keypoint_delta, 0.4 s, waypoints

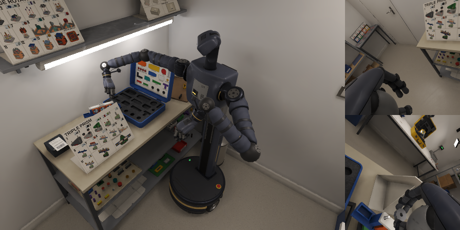R -443 948 1354, -15 97 -20, 53 -9 -84, 17, tips 14 31 124, 24 62 126, 6 64 125, -10 43 56, -22 42 51. L 71 803 790, 1 100 0, 94 -1 33, 21, tips 15 -29 125, 24 -65 125, 7 -65 125, -10 -41 66, -21 -39 60. Base. Camera 1192, 1 64 77, 100 -2 0

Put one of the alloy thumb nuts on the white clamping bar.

R483507477539505528529511558t501518494i498490497m501492497r500500500l500500500 L500500499504500503496500500t500500500i500500500m500500500l499500499 B500500500
